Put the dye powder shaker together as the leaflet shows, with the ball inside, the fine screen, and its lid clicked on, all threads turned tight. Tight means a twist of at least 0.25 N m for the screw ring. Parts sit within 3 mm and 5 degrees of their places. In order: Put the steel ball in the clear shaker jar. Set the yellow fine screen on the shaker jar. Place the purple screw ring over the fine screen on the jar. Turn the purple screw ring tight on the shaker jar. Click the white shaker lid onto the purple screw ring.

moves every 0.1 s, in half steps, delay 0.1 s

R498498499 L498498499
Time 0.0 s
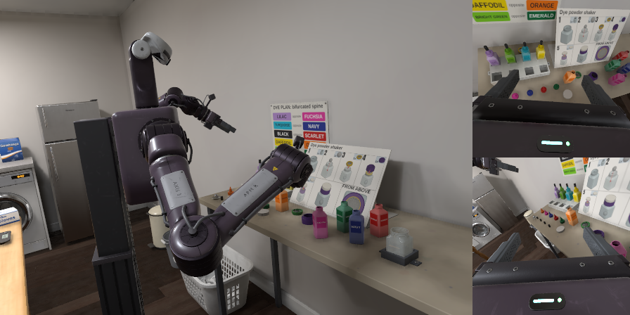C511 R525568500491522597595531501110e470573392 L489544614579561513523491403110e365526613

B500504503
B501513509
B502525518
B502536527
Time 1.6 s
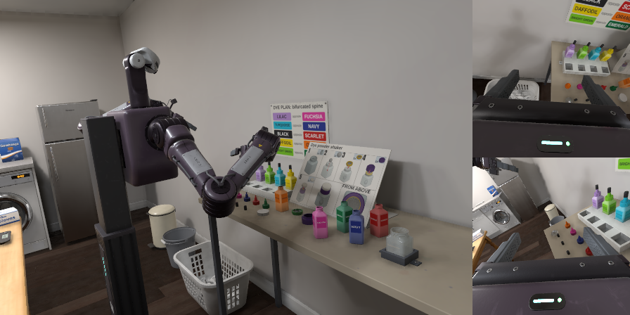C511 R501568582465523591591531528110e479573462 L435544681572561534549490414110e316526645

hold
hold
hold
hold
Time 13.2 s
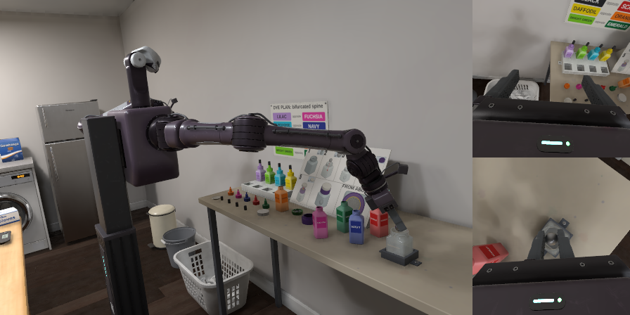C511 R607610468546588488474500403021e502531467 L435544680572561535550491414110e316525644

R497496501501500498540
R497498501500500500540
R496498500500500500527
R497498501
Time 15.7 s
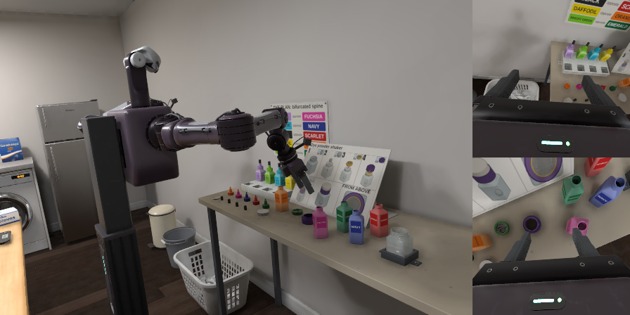C511 R550595534542590510525499403072e495528459 L435544680572561535550491414110e316525645

R442500566502486501500
R458500545502490501500e519486526
R474498528502492501500e513490519
R488498512
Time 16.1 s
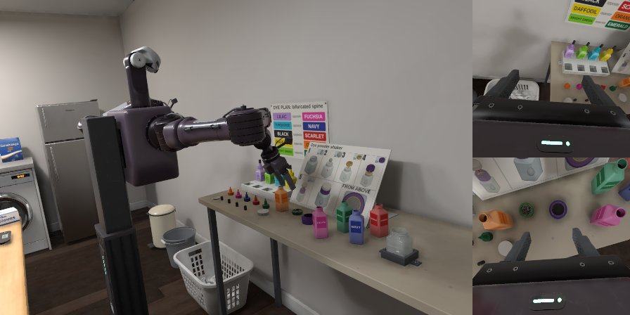C511 R538595549540591515535500406072e501525466 L435544681572561535550491414110e316526645

hold
hold
hold
R498498499
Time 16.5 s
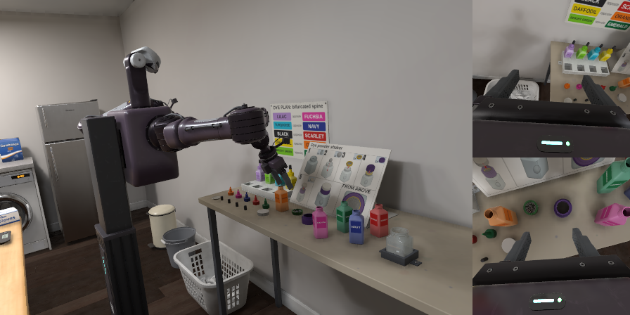C511 R536595550539591516537500407072e502525467 L435544680572561535549491414110e316526645

B500500503
B502499512
B504498525
B506498539
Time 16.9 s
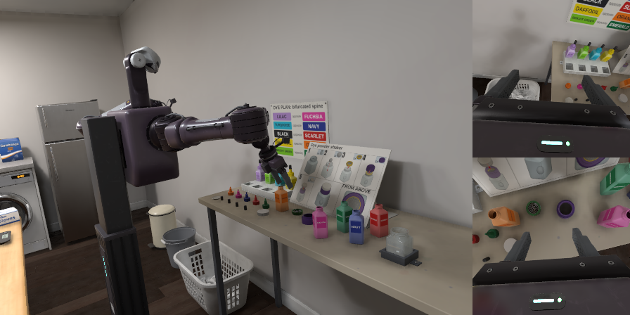C511 R536595554539591517539500408072e503525468 L432544681571561536552491415110e315526644

B508498550
B510497559
B511496566
B512496571
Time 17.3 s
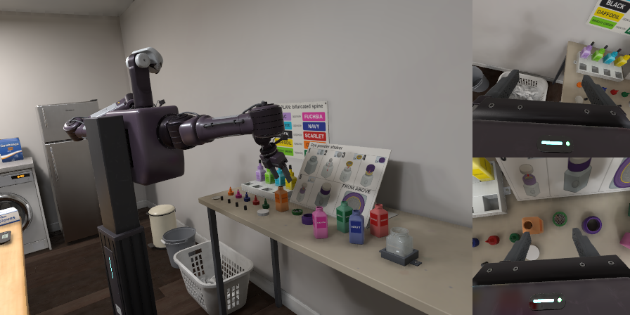C511 R538595578535591523554500416072e517525486 L415544687564561547565491424110e306526632

B512497574
B512497574
B511497572
B511497568
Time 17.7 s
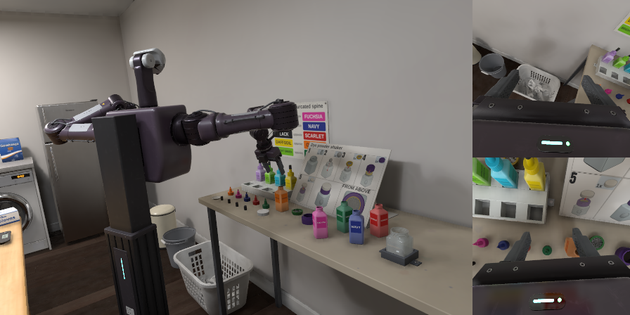C511 R533595610529591530571500430072e533525516 L389544689552561560580491441110e294526611

B510497561
B508497552
B506498541
B504498529
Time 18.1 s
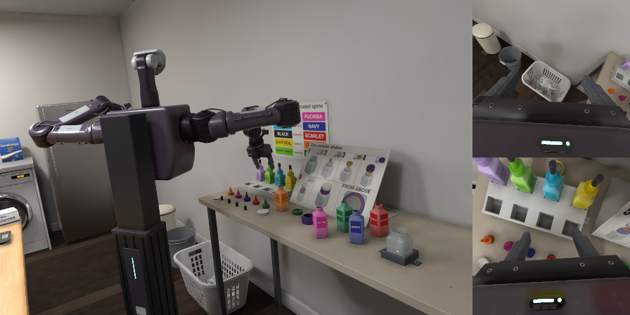C511 R524595635524591535583500444072e541525544 L368544687540561568589491456110e289526592

B503499516
hold
hold
hold
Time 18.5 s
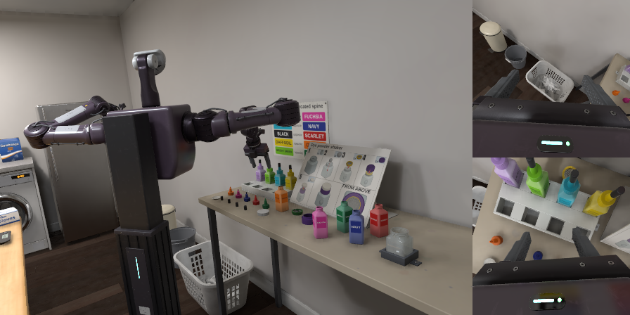C511 R521595640522591536585500447072e543525553 L363544686538561570591491459110e288526586

hold
hold
R502492501502512505500
R505484502504526511500
R510474507507540519500
